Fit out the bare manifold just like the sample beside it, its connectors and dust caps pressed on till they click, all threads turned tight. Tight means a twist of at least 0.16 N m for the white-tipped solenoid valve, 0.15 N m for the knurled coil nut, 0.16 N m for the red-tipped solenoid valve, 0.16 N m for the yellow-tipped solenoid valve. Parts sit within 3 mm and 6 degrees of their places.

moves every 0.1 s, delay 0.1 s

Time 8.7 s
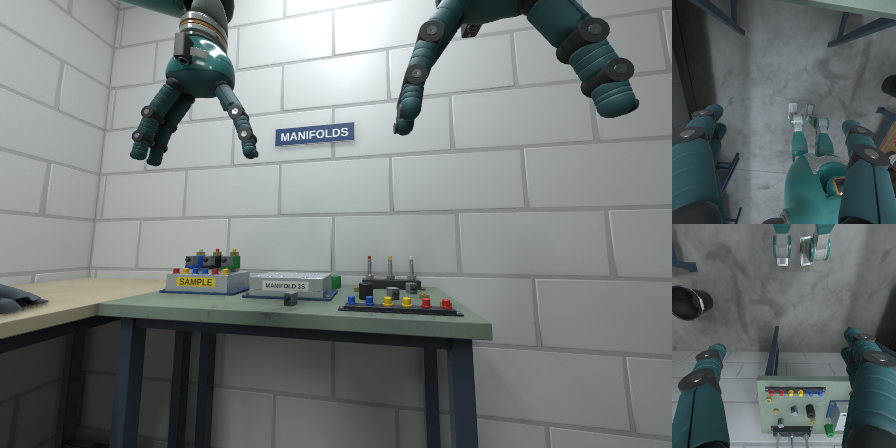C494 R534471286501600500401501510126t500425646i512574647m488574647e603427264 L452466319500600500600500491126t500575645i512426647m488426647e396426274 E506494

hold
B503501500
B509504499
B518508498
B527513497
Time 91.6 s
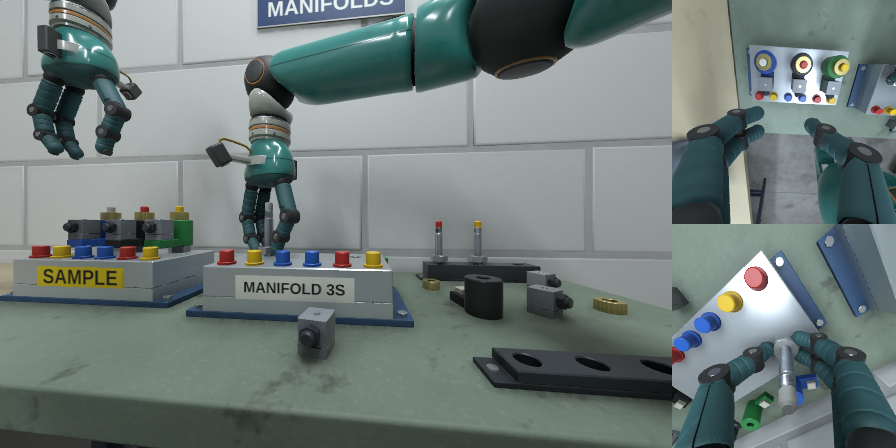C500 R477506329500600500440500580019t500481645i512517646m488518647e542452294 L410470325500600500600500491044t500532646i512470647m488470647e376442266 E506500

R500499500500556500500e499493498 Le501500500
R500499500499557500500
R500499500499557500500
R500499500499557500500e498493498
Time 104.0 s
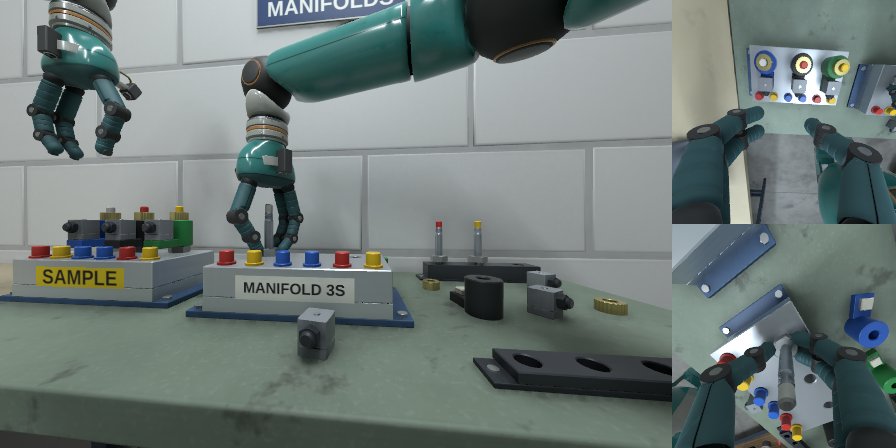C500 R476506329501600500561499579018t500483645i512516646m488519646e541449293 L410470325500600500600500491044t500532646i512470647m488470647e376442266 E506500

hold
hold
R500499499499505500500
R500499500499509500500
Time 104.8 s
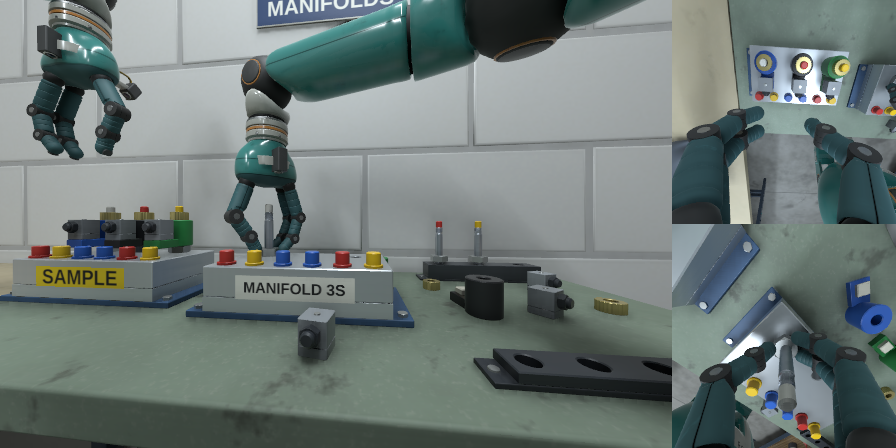C500 R476506329500600500573499568018t500483645i512516646m488520646e541449293 L410470325500600500600500491044t500532646i512470647m488470647e376442266 E506500

Ri500485494m500475490
hold
Rt500519491i500488495m500481493
Rt500507498i500496499m500493499
Rt500499500i500501500m500501500
Rt500498500i500502500m500502500
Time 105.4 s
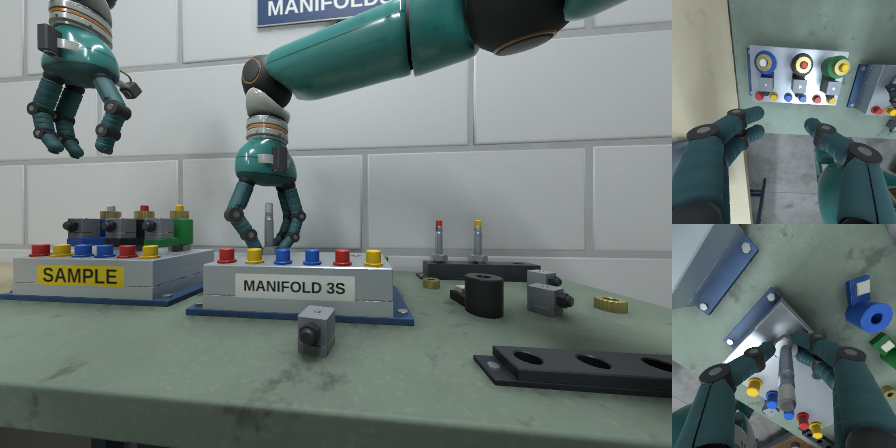C500 R476505330500600500574500567020t500481645i512516646m488521647e540448292 L410470325500600500600500491044t500532646i512470647m488470647e377442266 E506500

R501500498500501500500t500497500i500503500m500503500
Rt500497500i500504500m500504500
Rt500492500i500509500m500507500
Rt500494500i500509500m500504500
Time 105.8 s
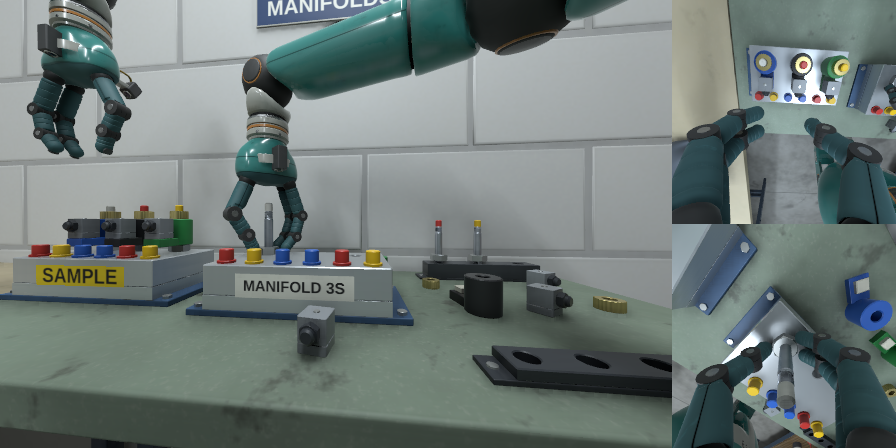C500 R476505329500600500575500567030t500476645i512522646m488526647e541447293 L410470325500600500600500491044t500532646i512470647m488470647e376442266 E506500

R500500500m500501500
Ri500502500
R500499500t500499500
R500492500i500499500
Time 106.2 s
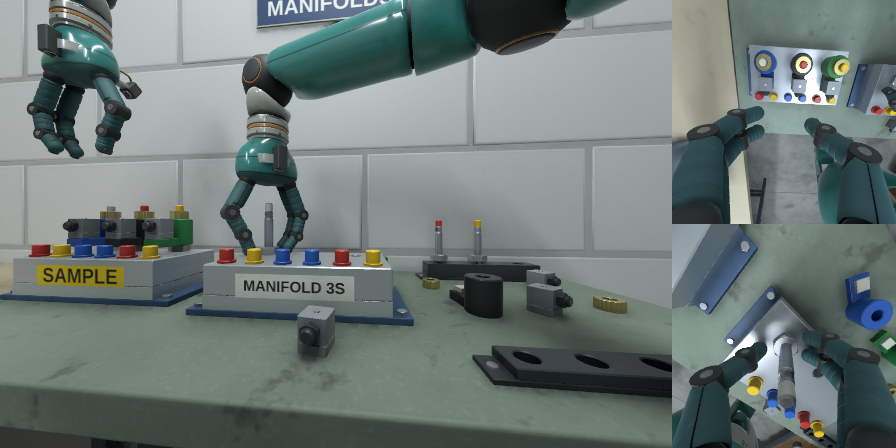C500 R476505329500600500575500567038t500472645i512528646m488527647e541447293 L410470325500600500600500491044t500532646i512470647m488470647e376442266 E506500

R500483500i500499500
R500471500
R502462500500498500500
R508459502500490500500
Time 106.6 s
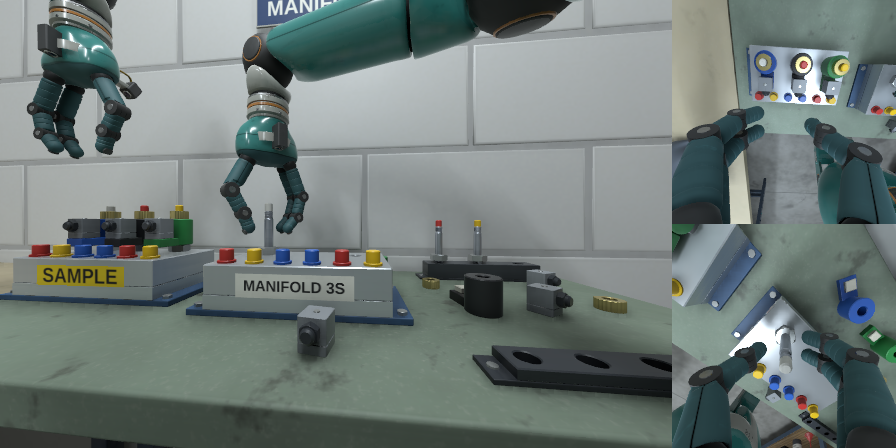C500 R476496329500600500574500567038t500472645i512527646m488527647e540444291 L410470325500600500600500491044t500532646i512470647m488470647e376442266 E506500

R517462506500481500500
R530475510500468500500e520489500
R540490513500456500500e533497504
R545501514500450500500e538503506
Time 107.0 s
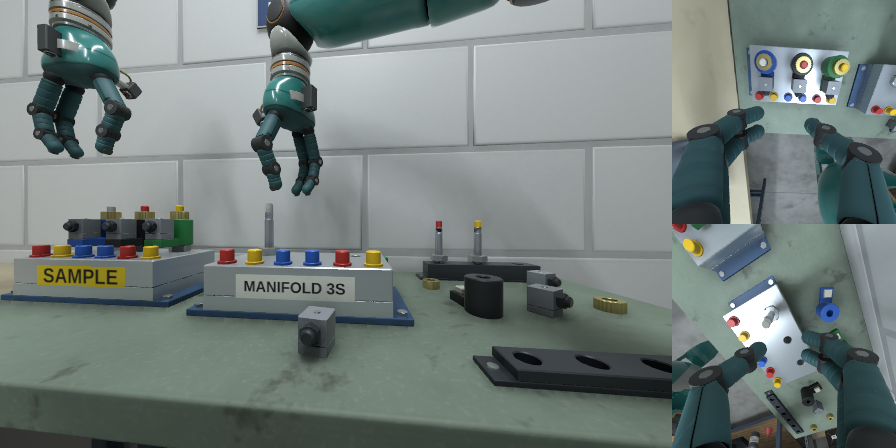C500 R488482333500600500536500593038t500472645i512527646m488527647e548438291 L410470325500600500600500491044t500532646i512470647m488470647e376442266 E506500

R547506515500449500500
R547507515501448500500
R546507515501448500500
R546507515500449499500e531509500
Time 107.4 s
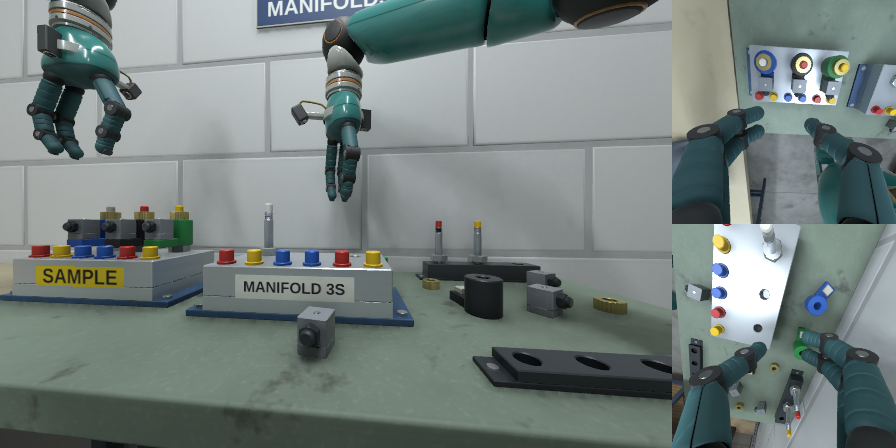C500 R507485339500600500469500595038t500472645i512527646m488527647e561441292 L410470325500600500600500491044t500532646i512470647m488470647e376442266 E506500

R547507515500449499500e530507498
R547507515501448500500e529507498
R547507515501448500500
R546508516500448500500
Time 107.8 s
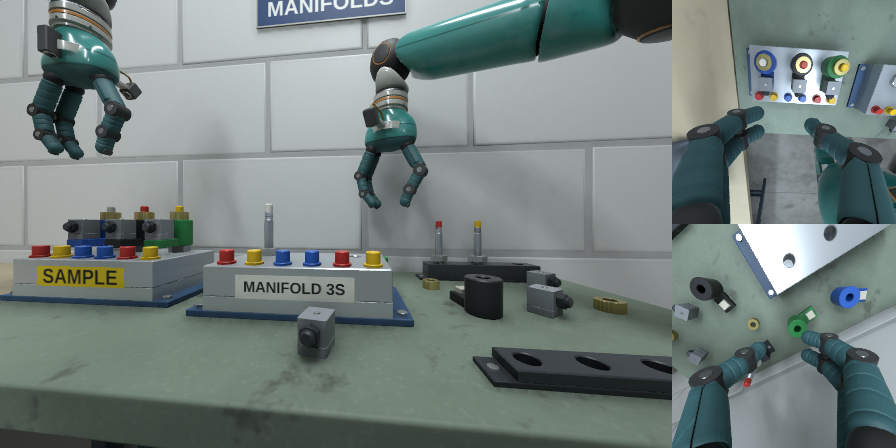C500 R527488345500600500411500546038t500472645i512527646m488527647e575445292 L410470325500600500600500491044t500532646i512470647m488470647e376441266 E506500

R545507516500449500500
R542511515501453499500
R536515513501460499500e516507495
R523526508501474500500
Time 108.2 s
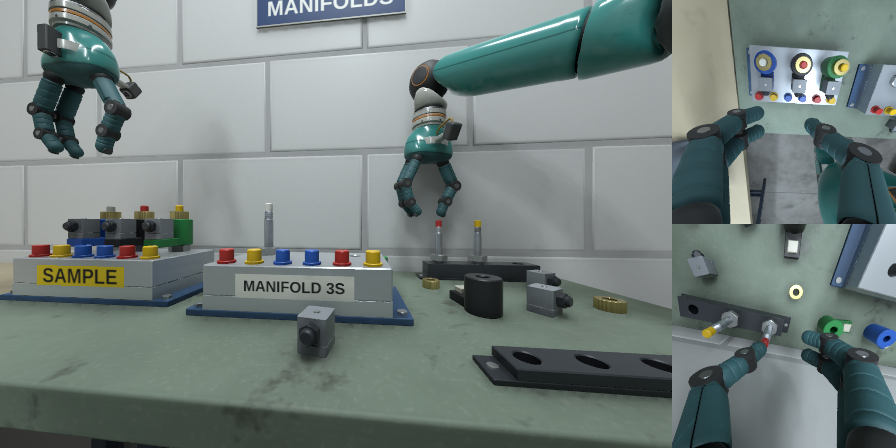C500 R548493352500600500405500470038t500472645i512527646m488527647e586451290 L410470325500600500600500491044t500532646i512470647m488470647e376442266 E506500

R510535503500487500500
R503531501
R500520501
R499510500
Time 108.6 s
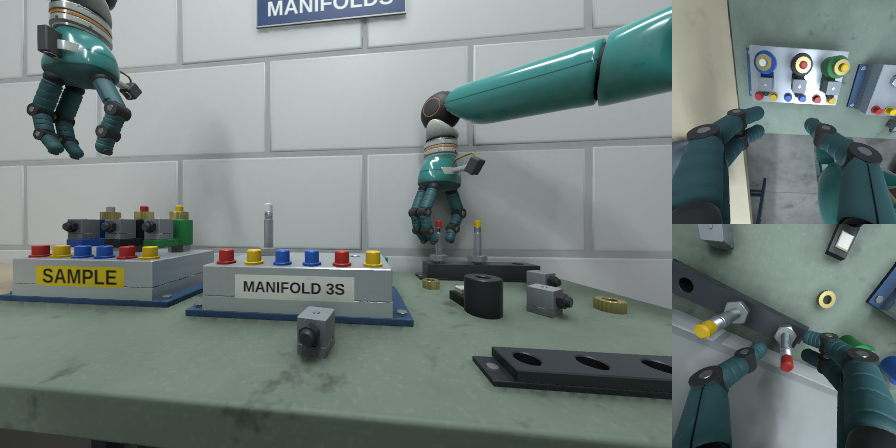C500 R551505353500600500409500459038t500472645i512527646m488527647e589457290 L410470325500600500600500491044t500532646i512470647m488470647e376442266 E506500

hold
hold
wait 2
R501506499500499500500
R501511499500498500500t500504500i500496500m500495500
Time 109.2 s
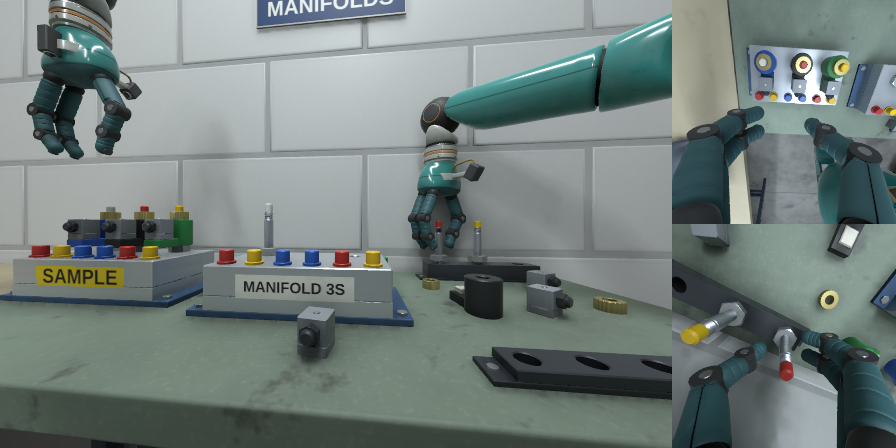C500 R551507353500600500409500459038t500472645i512527646m488527647e589458291 L410470325500600500600500491044t500532646i512470647m488470647e376442266 E506500

R501514500t500505500i500495500m500494500
R501513500t500505500i500495500m500494500
R500508500t500505500i500495500m500494500
R500502500t500505500i500495500m500494500
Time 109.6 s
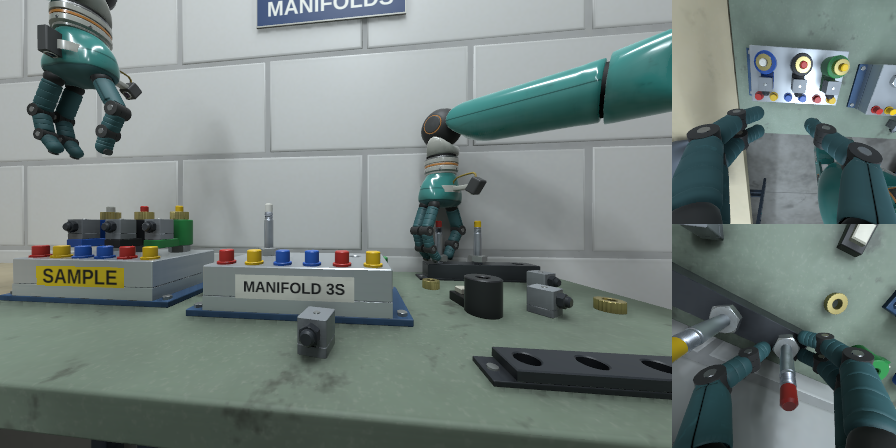C500 R551512353500600500409500458026t500478645i512522646m488521647e591461290 L410470325500600500600500491044t500532646i512470647m488470647e376442266 E506500

Rt500505500i500495500m500494500
Rt500499500i500495500m500499499
Rt500501500i500499500m500497499
Rt500506498i500497499m500494498
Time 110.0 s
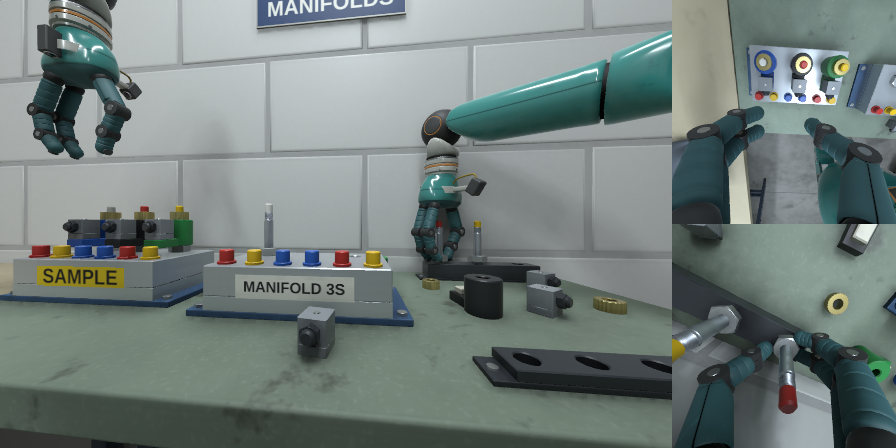C500 R551512353500600500409500458023t500478646i512518647m488519647e591461290 L410470325500600500600500491044t500532646i512470647m488470647e376442266 E506500

Rt500512496i500495498m500491497
Rt500511497m500492498
R500496500
R500491500t500509497
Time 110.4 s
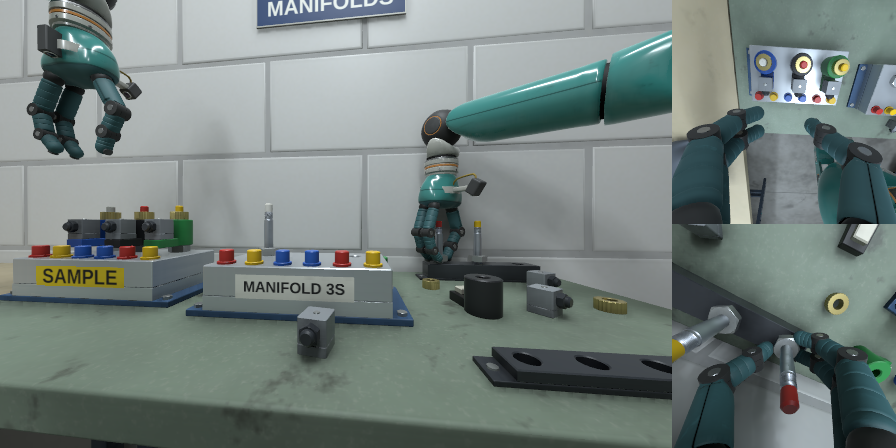C500 R551512353500600500409500458021t500480646i512518647m488518647e590460290 L410470325500600500600500491044t500532646i512470647m488470647e376442266 E506500

R500484500i500494498m500491497
R500480500
R500482500
R499488500t500510496i500493497m500490496
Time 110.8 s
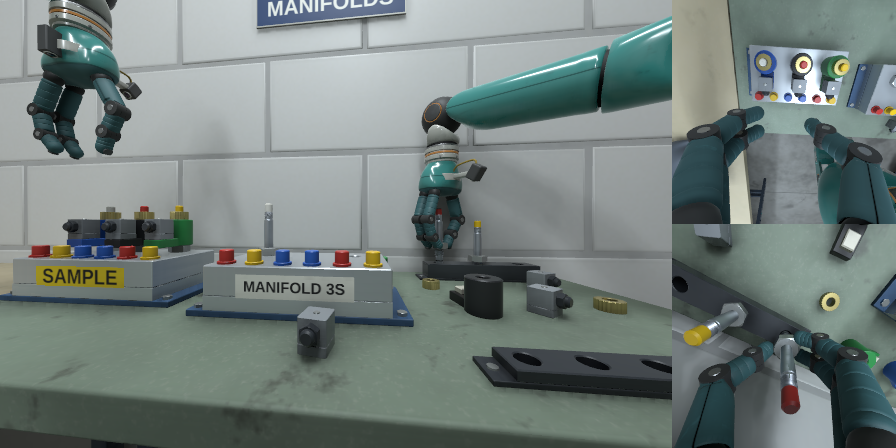C500 R551506353500600500409500458021t500480646i512518647m488518647e590458290 L410470325500600500600500491044t500532646i512470647m488470647e376442266 E506500

R499494500t500511496i500492497m500489496
R500498500t500512495i500491497
hold
hold
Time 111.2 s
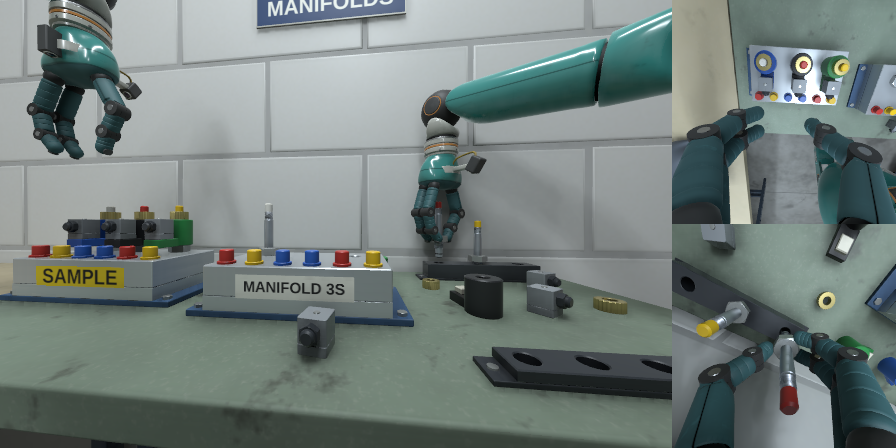C500 R551503353500600500409500458020t500480645i512518646m488518647e589457290 L410470325500600500600500491044t500532646i512470647m488470647e376442266 E506500

R494498497500494500500e499497500
R486497494500486500500e497496500
R473494489501475500500e493496502
R462490485501464500500e487494504
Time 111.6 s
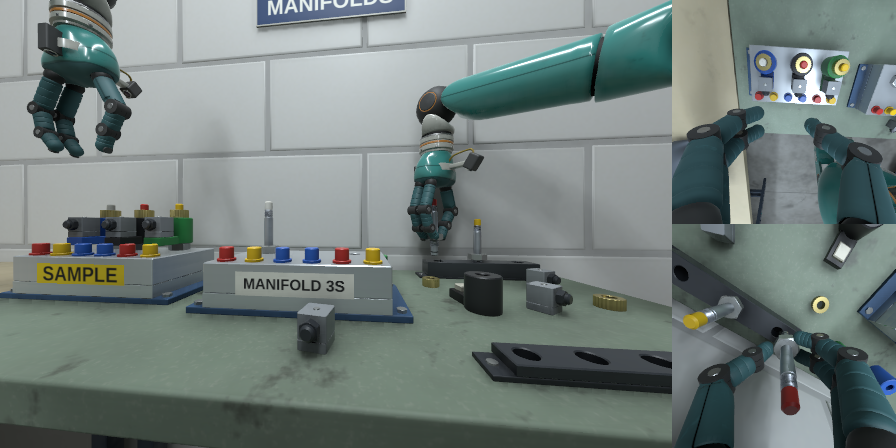C500 R547502351500600500417500445020t500480645i512518646m488518647e589455291 L410469325500600500600500491044t500532646i512470647m488470647e376442266 E506500

R454490481500455500500e481495506
R450489479500451500500e478495506
R448487478500450500500e474494506
R448487477500449500500e470494506
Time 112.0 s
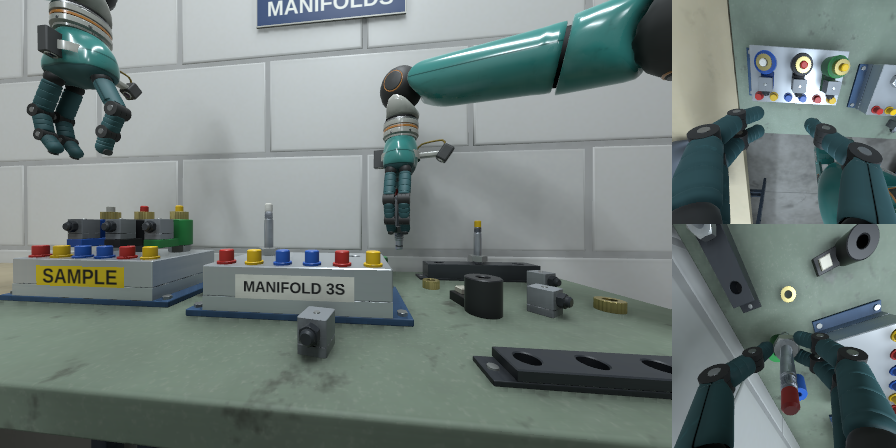C500 R526498343500600500471500404020t500480645i512518646m488518647e581454293 L410470325500600500600500491044t500532646i512470647m488470647e376442266 E506500

R448488477500449500500e467496506
R448488478500450500500e465496504
R452489480500454500500e465495502
R458492481500459501500e469495501
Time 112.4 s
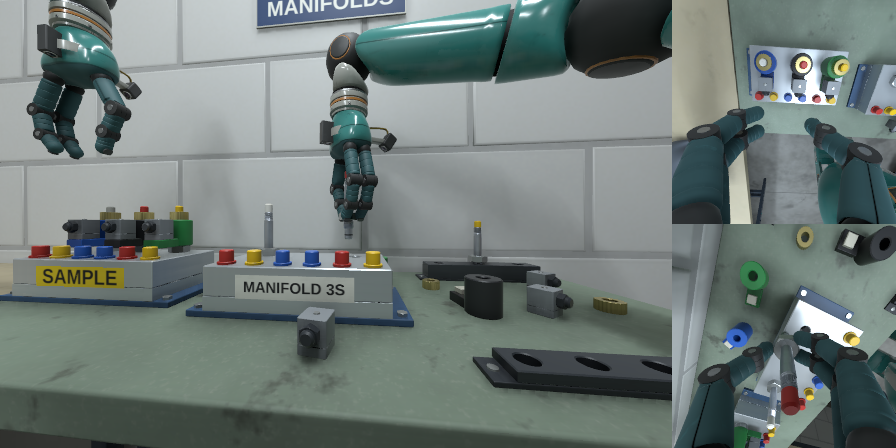C500 R501492332501600500552499415020t500480645i512518646m488518647e563451295 L410470325500600500600500491044t500532646i512470647m488470647e376442266 E506500

R470499486500470501500e479498500
R482506492501482501500
R493514497500491500500
R498514500
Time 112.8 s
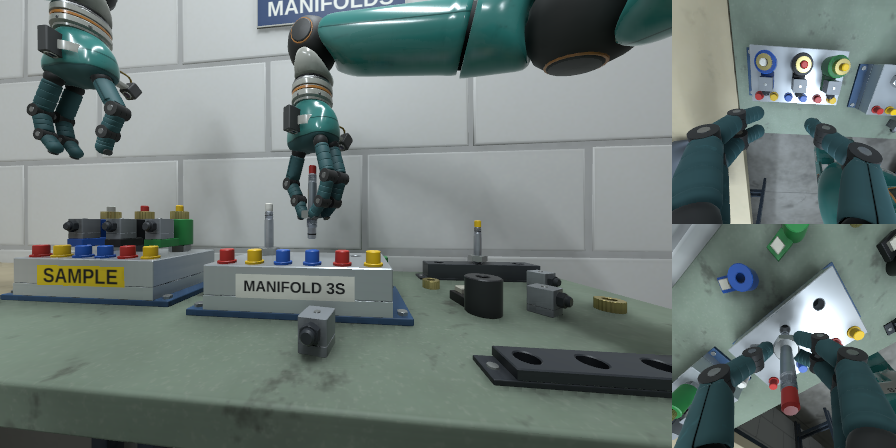C500 R492494328500600500576500436020t500480645i512518646m488518647e556451296 L410470325500600500600500491044t500532646i512470647m488470647e376442266 E506500

R500510500
R500503500
hold
hold
hold
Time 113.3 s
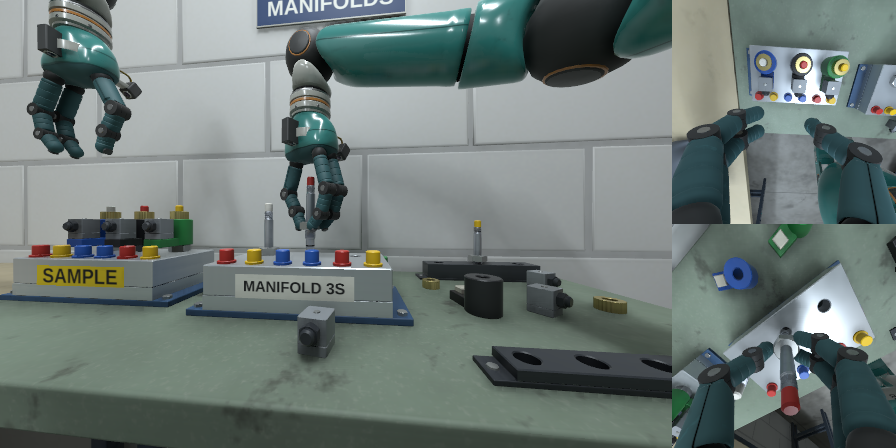C500 R492497328500600500577500436020t500480645i512518646m488518647e557453296 L410470325500600500600500491044t500532646i512470647m488470647e376442266 E506500

R501503501499500500500
R501506501498500499500
R500509501498500499500
R500510500
R500512500
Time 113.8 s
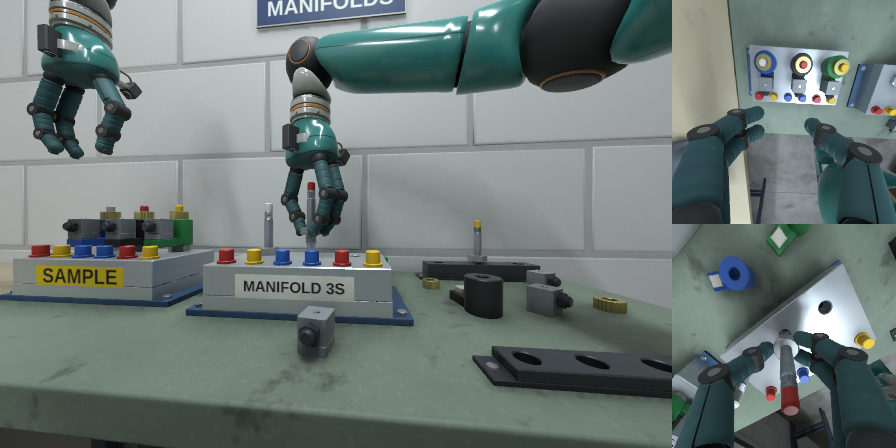C500 R492500329501600497577497436020t500480645i512518646m488518647e556455296 L410470325500600500600500491044t500532646i512470647m488470647e376442266 E506500

R500512500
R500510500
R500507500
hold
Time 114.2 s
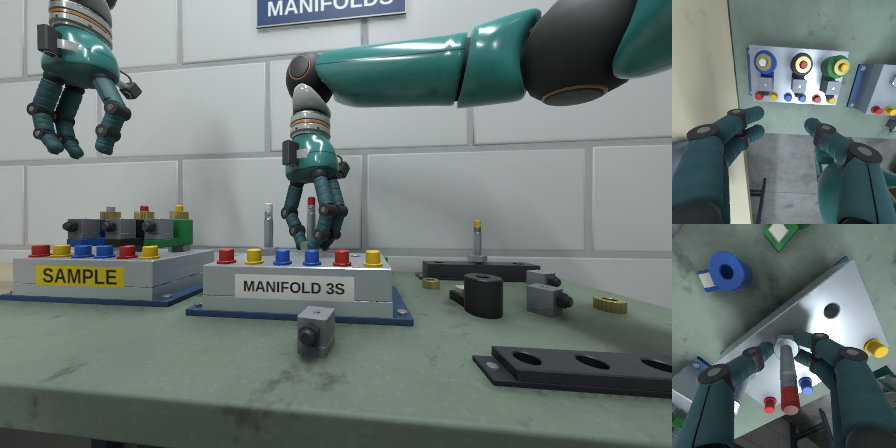C500 R492505328501600497577497436020t500480645i512518646m488518647e557458297 L410470325500600500600500491044t500532646i512470647m488470647e376442266 E506500

hold
R501501501500515500500t500513496m500488497
R501501501500532500500t500513495i500490497m500488496
R501500501500544500500t500514495e502497500
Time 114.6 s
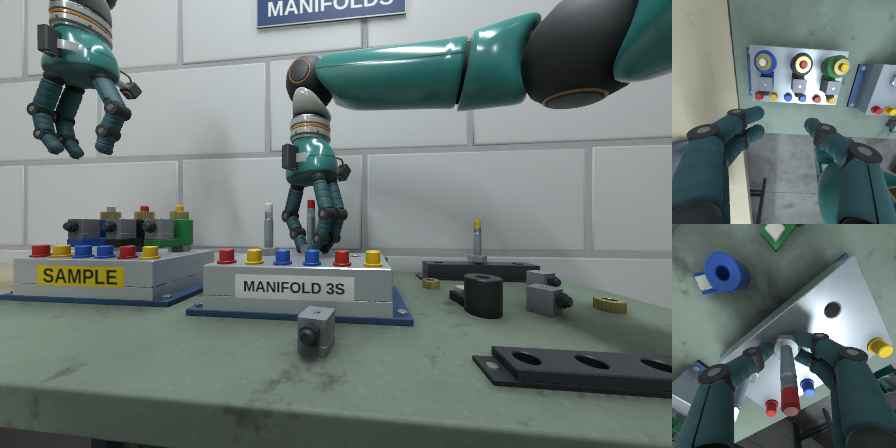C500 R492505328501600497571498429020t500481645i512518646m488518647e557458297 L410470325500600500600500491044t500532646i512470647m488470647e376442266 E506500

R502501501499552500500m500487496
R502501501499556500500e506496499
R502500501500557500500
R502500500500557499500
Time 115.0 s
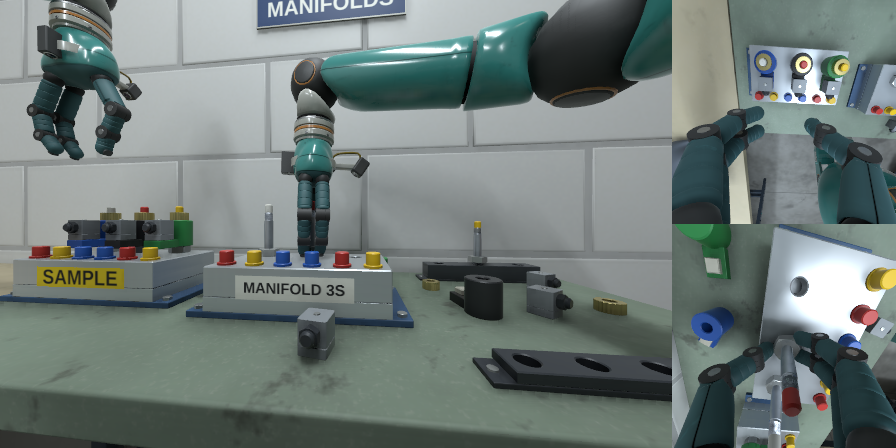C500 R492506329499600497504497400020t500481645i512518646m488518647e559457297 L410470325500600500600500491044t500532646i512470647m488470647e376442266 E506500

R502501500499557500500e504497500
R501500500499557500500
R501500500500557500500
R501501499500557499500e504493498
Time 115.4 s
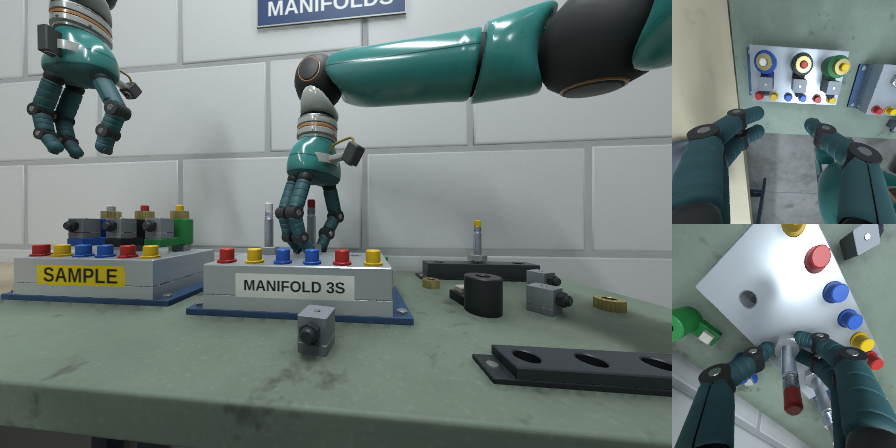C500 R493505328497600499420497440020t500481645i512518646m488518647e561455296 L410469325500600500600500491044t500532646i512470647m488470647e376442266 E506500

R501500499500558500500
R500500500499558500500
R500500500499557500500e499493499
R500500500500557500500
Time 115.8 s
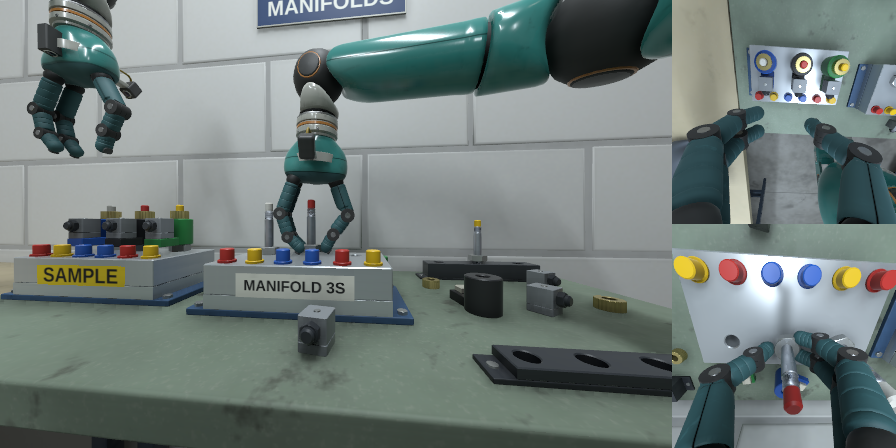C500 R493505328498600501401497511020t500481645i512518646m488518647e562453296 L410470325500600500600500491044t500532646i512470647m488470647e376442266 E506500

R500501500500557500500
R500500500499557500500e495493499
R499500500499557499500
R499501501500557499500
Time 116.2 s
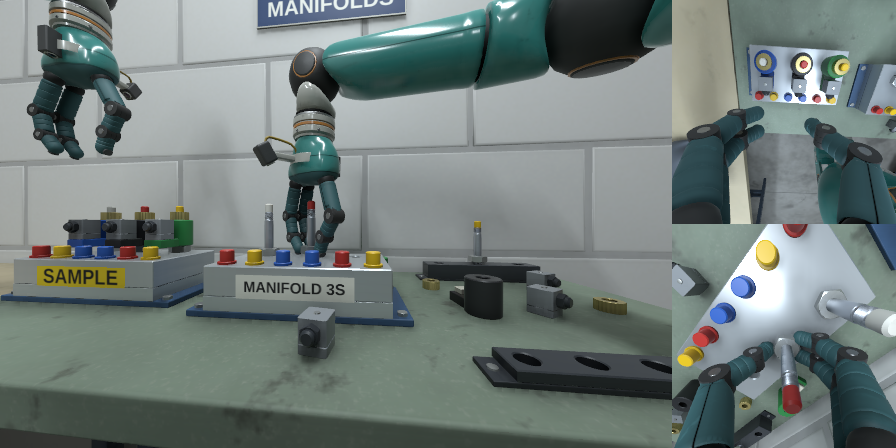C500 R493506327500600502453498588020t500481645i512518646m488518647e560450295 L410470325500600500600500491044t500532646i512470647m488470647e376442266 E506500

R499500501500557500500e495492498
R500500501500557500500
R500501501499557500500
R500500501499557500500e495493498
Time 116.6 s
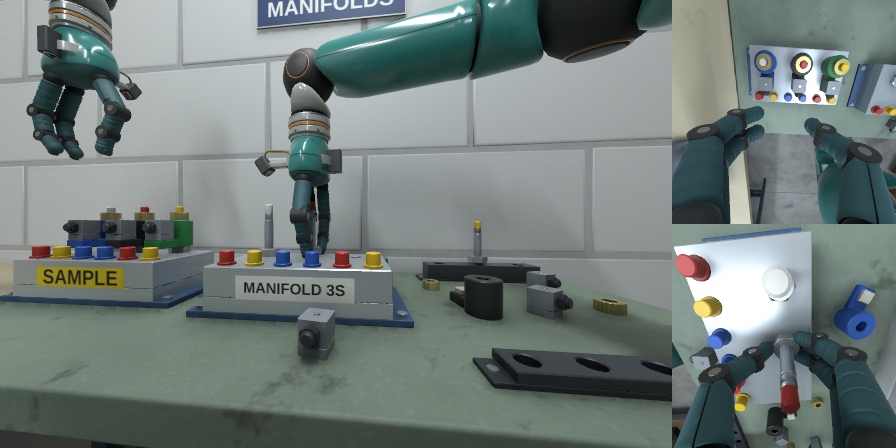C500 R492506327502600502525498597020t500480645i512518646m488518647e558448295 L410470325500600500600500491044t500532646i512470647m488470647e376442266 E506500

R500501501500556500500t500510496i500492497m500491497
R500501501500548499500t500504499i500497499m500497499
R500501501500538500500t500499500i500501500m500501500
R500501501500522500500t500499500i500503500m500502500
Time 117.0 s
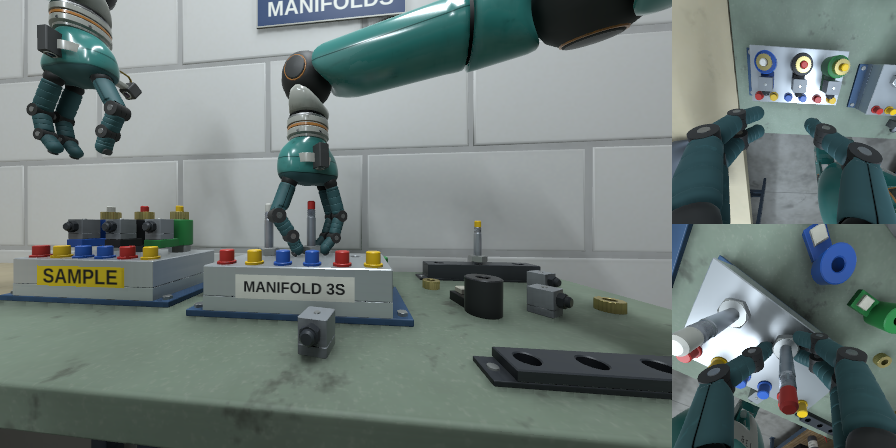C500 R492505328503600500590497543021t500479646i512518646m488518647e556445294 L410470325500600500600500491044t500532646i512470647m488470647e376442266 E506500

Rt500497500i500504500m500503500
Rt500497500i500505500m500504500
Rt500495500i500505501m500506500
Rt500494500i500504500
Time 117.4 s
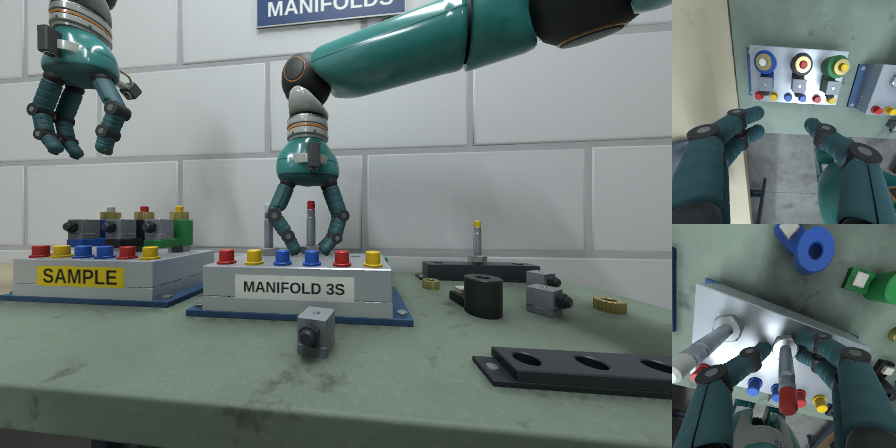C500 R492506328503600500595497531028t500477645i512522646m488522647e556445294 L410470325500600500600500491044t500532646i512470647m488470647e376442266 E506500

R500500500500495500500i500502500m500503499
R500500499500482500500t500496500
R500500499500468500500e502501500
R500500499500455500500t500499500
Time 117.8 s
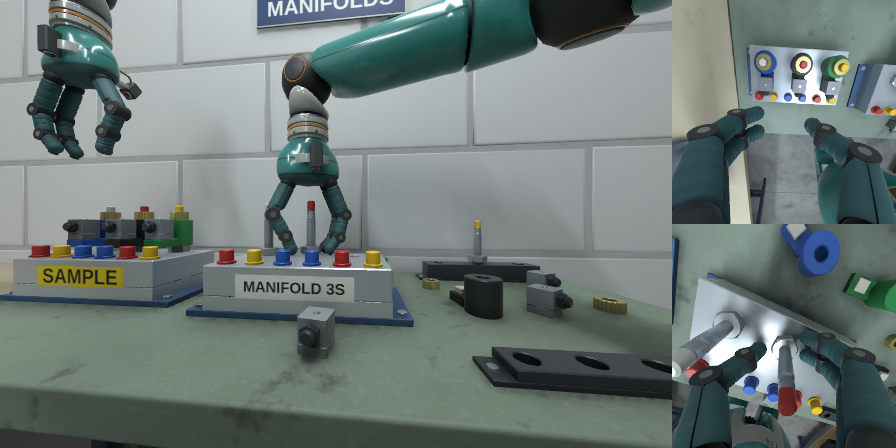C500 R492506328503600500588498548036t500471645i512525647m488525646e557445294 L410470325500600500600500491044t500532646i512470647m488470647e376442266 E506500

R501500499500447500500
R502500499500444501500t500502500e507506502
R502500500500444501500t500503500
R501500500500443500500
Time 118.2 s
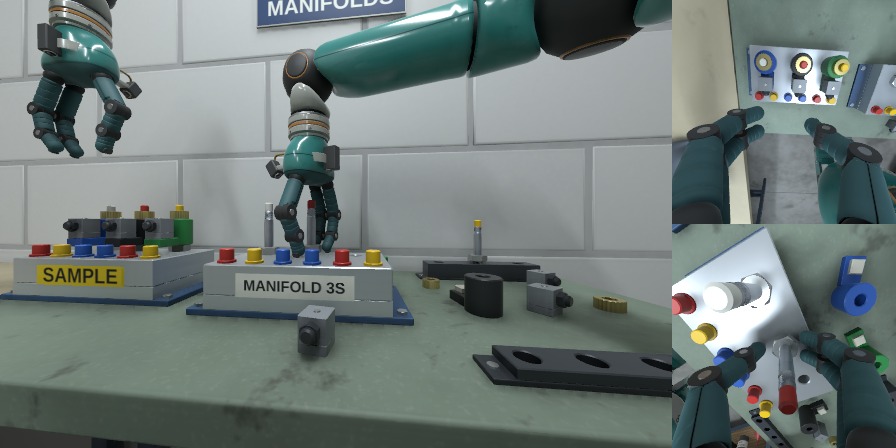C500 R492506327501600501527498596036t500472645i512525647m488525646e559448295 L410470325500600500600500491044t500532646i512470647m488470647e376442266 E506500

R501501500500443500500e504505501
R501500500500443500500
R501500501500444500500
R501501501500444500500e502507502
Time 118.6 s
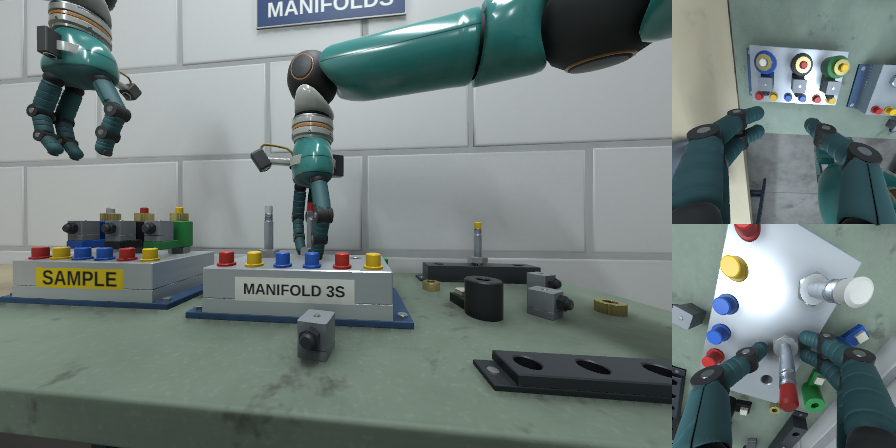C500 R493506327500600502454499589034t500474645i512525647m488525646e560451295 L410470325500600500600500491044t500532646i512470647m488470647e376442266 E506500

R501500501500443500500
R500500501500443500500
R500500501501444500500e500504501
R500500501501443500500
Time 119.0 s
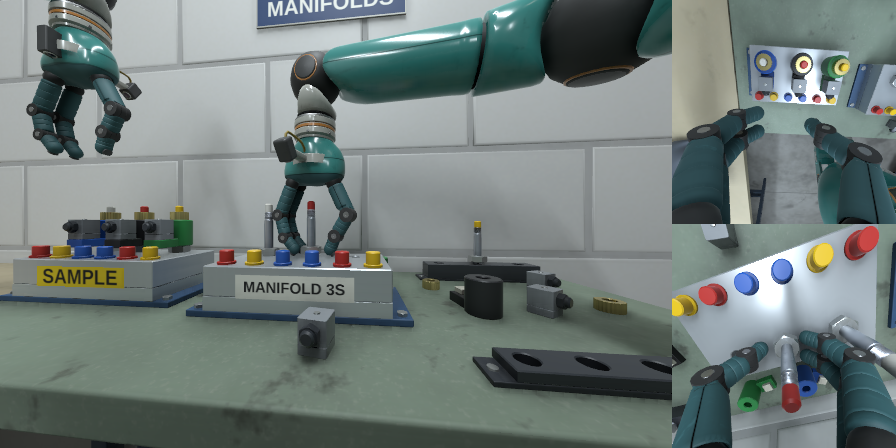C500 R493506328499600501403499524034t500474645i512525647m488525646e560454296 L410470325500600500600500491044t500532646i512470647m488470647e376442266 E506500

R500500502500443500500
R499500502500444500500e496502501
R499500501501444500500
R499500500501443500500
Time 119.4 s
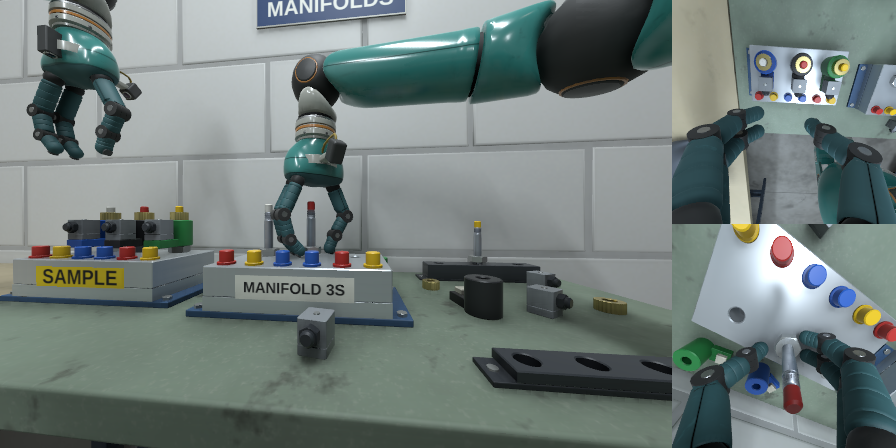C500 R493506329499600500424499435034t500474645i512525647m488525646e560455296 L410470325500600500600500491044t500532646i512470647m488470647e376442266 E506500

R499500500501443499500e496504501
R499500501501443499500
R499500500501444500500e499500500
R499500500500444500500
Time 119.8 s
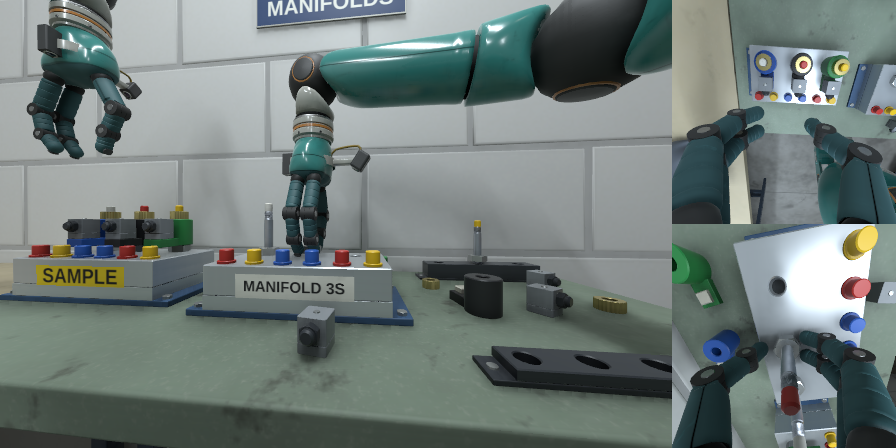C500 R493505329500600500490500401034t500474645i512525647m488525646e559457297 L410470325500600500600500491044t500532646i512470647m488470647e376442266 E506500

R499499500500446500500t500505500i500495500m500496500
R499501499500454500500
R499500499501466500500t500505500i500495500m500496500
R500500500501482500500t500505500i500495500m500496500
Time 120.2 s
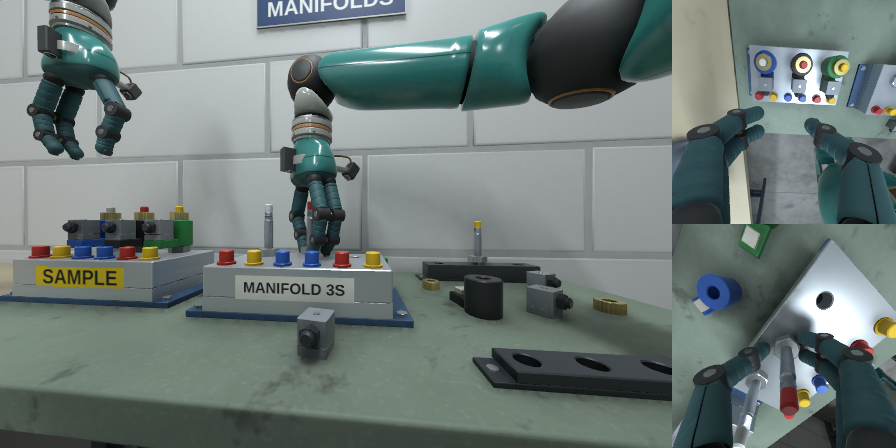C500 R492506328500600500567499426026t500478645i512521647m488522646e558458297 L410470325500600500600500491044t500532646i512470647m488470647e376442266 E506500

Rt500504500i500495500m500496500
Rt500499500i500495500m500496500
R500500500500504500500t500504499i500497499m500498499
R500500500500517500500t500509497i500494498m500494498e502496499
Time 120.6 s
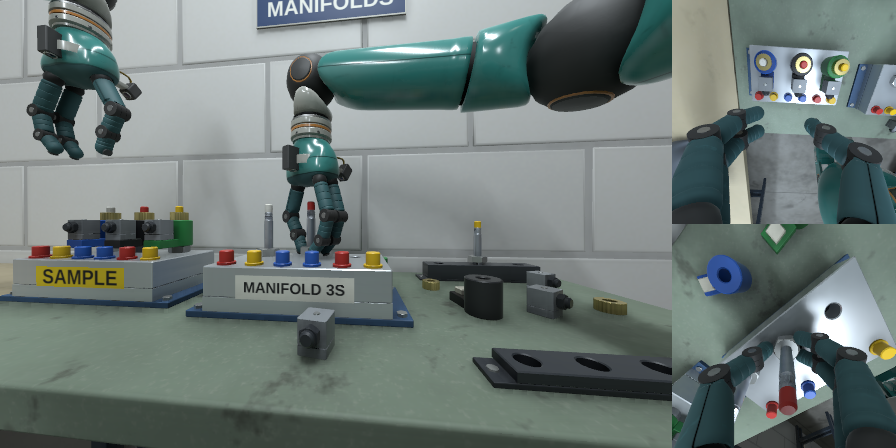C500 R492506328500600500574500433023t500479646i512518647m488520647e558459297 L410470325500600500600500491044t500532646i512470647m488470647e376442266 E506500

R500500500500533500500t500515494i500491496m500491497
R500500500499546500500i500491496m500490496
R500500500499553500500t500513495i500491497m500488497e501497499
R500500500500556500500m500488496
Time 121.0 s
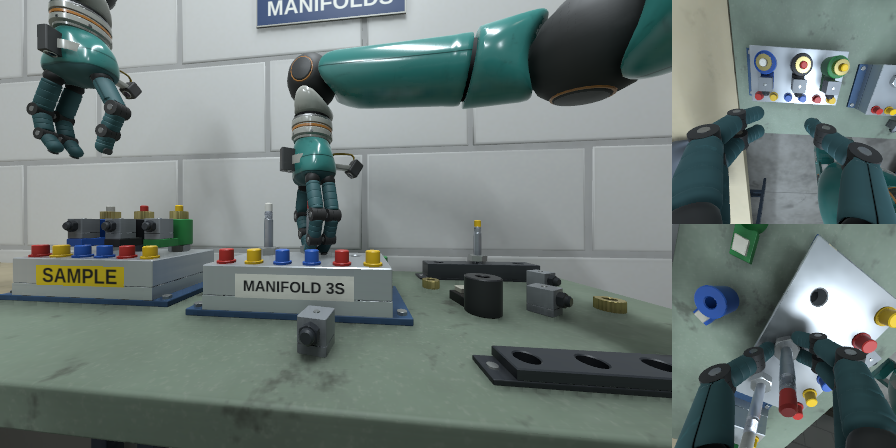C500 R493505329500600500538500407018t500482645i512516646m488520646e558457297 L410470325500600500600500491044t500532646i512470647m488470647e376442266 E506500

R500499500500556500500
R500499500500557500500e502496499
R500499500500557500500
R500499501500556500500e501494499
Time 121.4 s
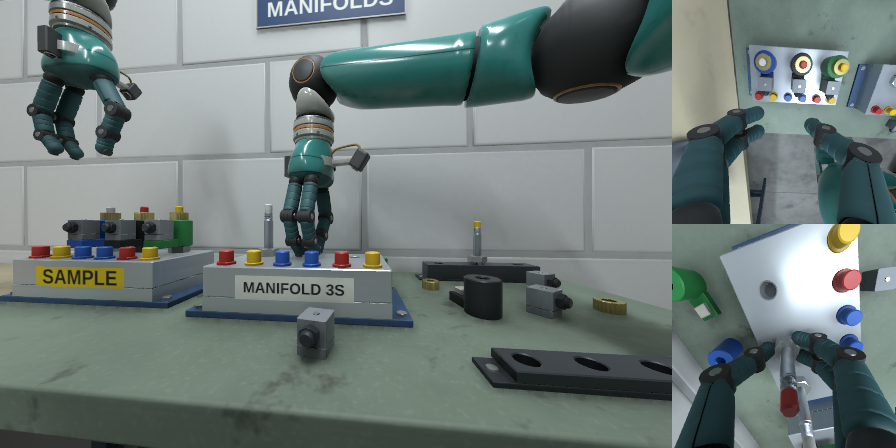C500 R493506328500600500446500416018t500482645i512516646m488520646e559456296 L410470325500600500600500491044t500532646i512470647m488470647e376442266 E506500

R500500501500557500500
R500499501500557500500
R500499501500557500500e501495499
R500499502500557500500
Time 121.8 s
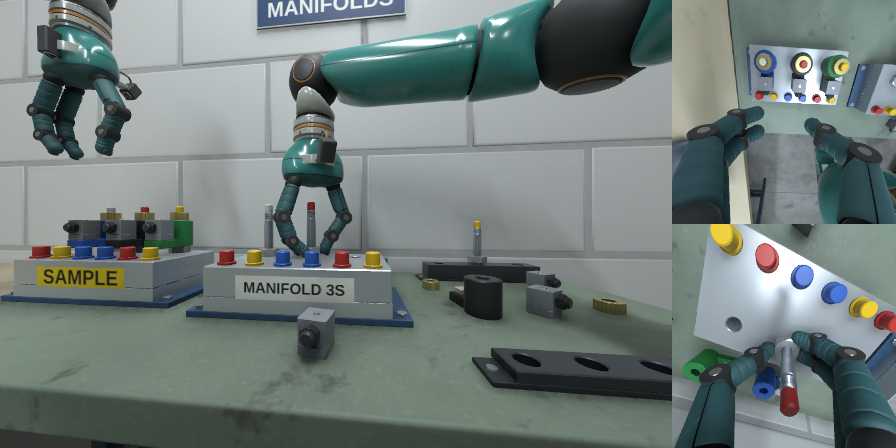C500 R493506327500600499401500485018t500482645i512516646m488520646e560454296 L410470325500600500600500491044t500532646i512470647m488470647e376442266 E506500

R500499502500557500500e500493499
R500499502500557500500
R501499502500557499500
R501499502500557499500e499493498
